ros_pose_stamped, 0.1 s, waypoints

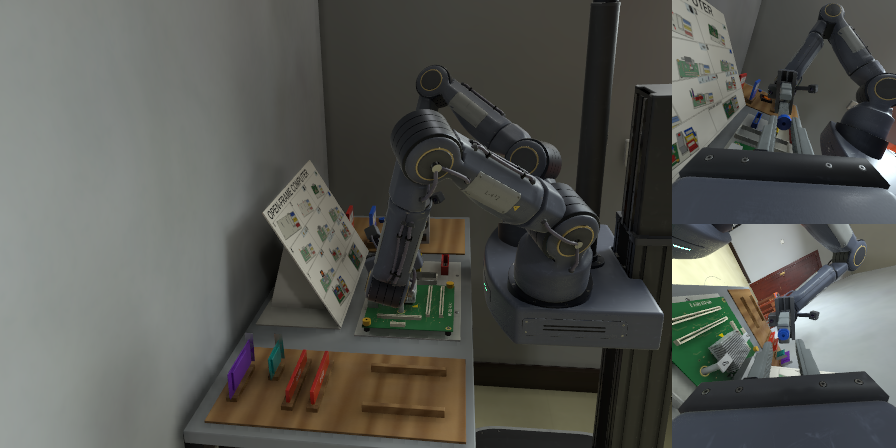R 367 -21 150, 1 100 -2, 32 2 95, 33. L 367 50 149, -1 -100 -4, -94 0 34, 20. Base. Camera 257 1326 679, 18 -92 -35, -98 -17 -5
right_pose: {position: {x: 0.3671, y: -0.0215, z: 0.1504}, orientation: {x: -0.120, y: -0.705, z: -0.691, w: 0.110}}
right_gripper: {position: 0.0326}
left_pose: {position: {x: 0.3674, y: 0.0501, z: 0.1490}, orientation: {x: 0.586, y: -0.417, z: 0.395, w: 0.571}}
left_gripper: {position: 0.0196}
base: {forward: 0.0000, left: 0.0000, turn_left: 0.000}

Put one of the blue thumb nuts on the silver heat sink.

right_pose: {position: {x: 0.3697, y: -0.0917, z: 0.1505}, orientation: {x: -0.032, y: -0.776, z: -0.629, w: 0.023}}
left_pose: {position: {x: 0.3656, y: 0.0594, z: 0.1428}, orientation: {x: 0.658, y: -0.466, z: 0.336, w: 0.487}}
left_gripper: {position: 0.0146}
base: {forward: -0.0002, left: -0.0003, turn_left: 0.000}
